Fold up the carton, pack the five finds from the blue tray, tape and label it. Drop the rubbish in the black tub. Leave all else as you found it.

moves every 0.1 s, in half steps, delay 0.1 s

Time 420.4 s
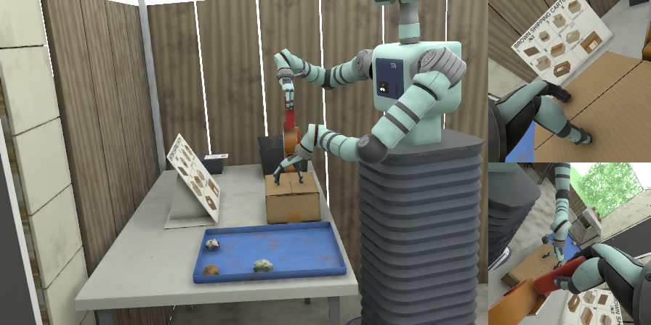C515 R539571734495600498499498400015t520524604i516552606m505551605e589556804 L532633689498599513600502498072t513503605i518418606m503419604e591591616

R497484416537500500500t498524490i501483494e401444453 L503506497
R499484418534502500500e400454437
R501490452521500500500t496524490i502484494e439476455
R501492486e480488483
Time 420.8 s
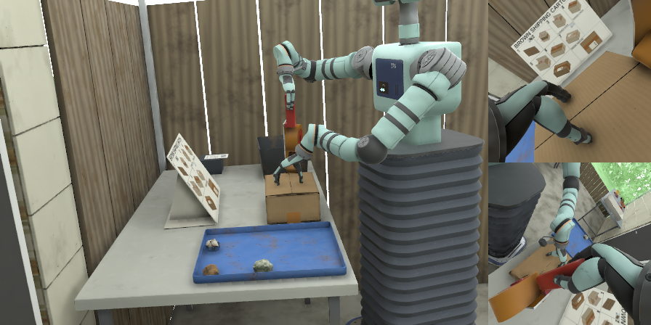C515 R538568718495597524500524403015t520525604i516553606m505551605e567544792 L532633689499599513600502498072t513503605i518418606m504419604e591591616

R503498500t495524490i501482493e497498497
Re499498498
hold
Rt498524490m500494497
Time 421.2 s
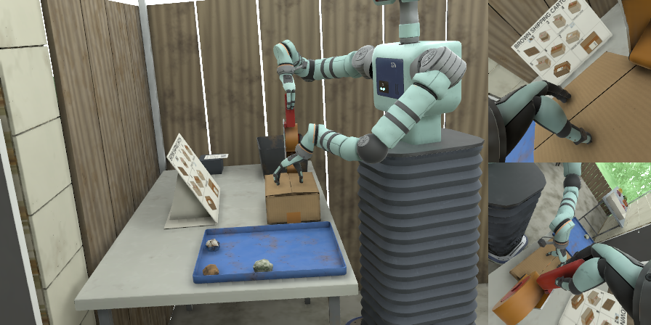C515 R539568718495597524500524403016t516524604i519553606m505553605e567544792 L532633689498599513600502498072t513503605i518418606m503418604e591590616

R501498504500500500500
R491498539492498499500
R482498575483496499500
R480496592479496500500
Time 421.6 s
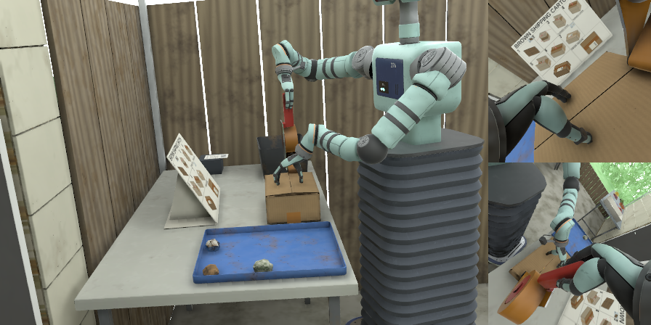C515 R537568724495598518502518402016t513523604i519552605m505553605e570544795 L532633689498599513600502498072t513503605i518418606m504419604e591591616

R480502592479496500500e570518540 L503508500
R487528578479498500500
R496554561479500500500
R502552527486506502500t504525490i498484494
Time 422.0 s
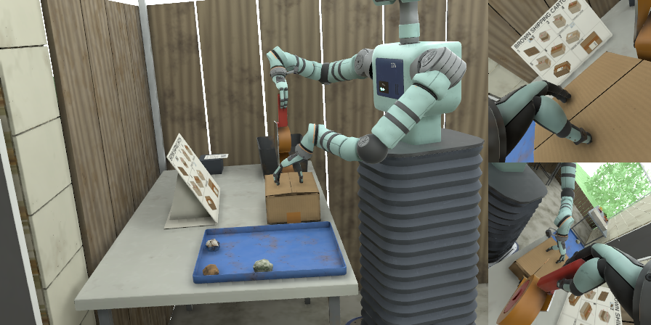C515 R533572742495600499504499400016t512523604i519551605m505554605e586550804 L532633689498599513600502498072t513503605i518418606m503419604e591591616

R503536487494512500500
R501516442499512498500
R501500413499512498500
R500496425494514500500
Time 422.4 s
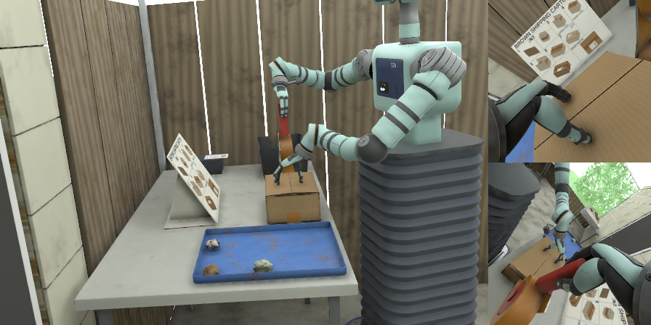C515 R533579736495600494496494400016t513524604i519552606m505554605e590559804 L532633689498599513600502498072t513503605i518418606m503418604e591591616

R502496449489516499500e491530486
R502496472484512500500e505532491
R501494486484508500500
hold
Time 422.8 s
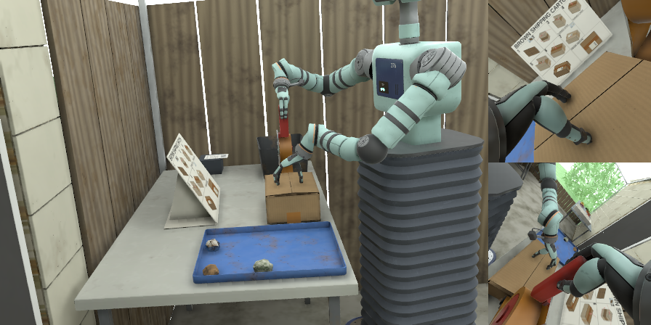C515 R533579727495599489486488402017t511522604i519550605m505553605e587562801 L532633689498599513600502498072t513503605i518418606m503419604e591591616

R502498493493502501500t507527491i498487495m499495498
R502498493
hold
hold
R500494494492500499500
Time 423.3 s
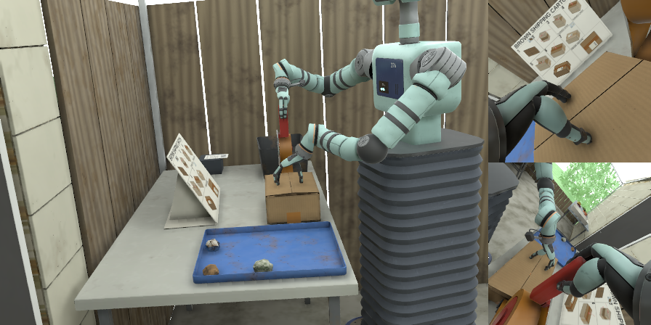C515 R533579727494599487484486402018t511521604i517550605m504553605e587563801 L532633689498599513600502498072t513503605i518418606m503419604e591591616

R502492496489500499500
R502490496t508528490m500495497
R502490493
R502490490496498501500
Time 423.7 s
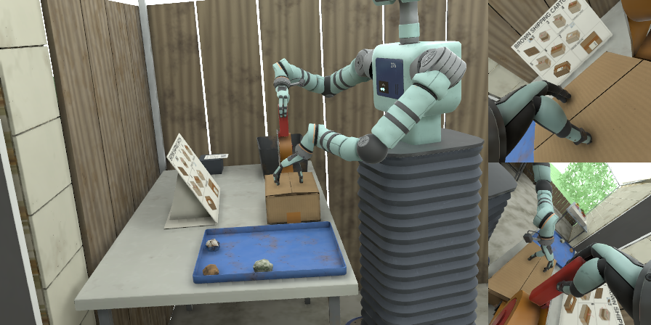C515 R533578727495599485484484403018t511520604i517550605m504552605e588564801 L532633689498599513600502498072t513503605i518418606m503419604e591591616

R502490490498498501500
R502490509508492501500
R503486531516482500500
R500468544517474501500t508529489
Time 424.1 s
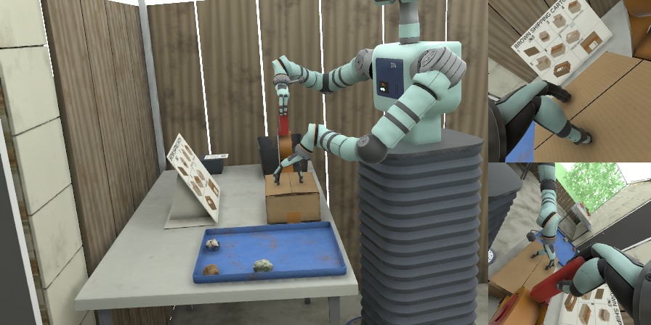C515 R533576729495599492488491401017t513522604i517551605m504553604e586560801 L532633689498599513600502498072t513503605i518418606m503419604e591591616

R501454538517474501500t505527489m500495498
R502462490523482499500
R500478438533494499500t500525490i500484494m500496499
R499484415536500499500e403466437
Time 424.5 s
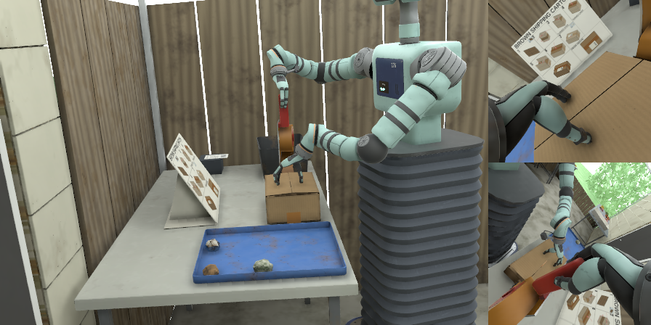C515 R533569731495600507504507400015t519524604i517553606m504552604e581548802 L532633689498599513600502498072t513502605i518418606m503418604e591591616

R500484416534500500500t498524490i500483493e407474429
R500488448521500500500e443478454
Re482492484
Rt498525490
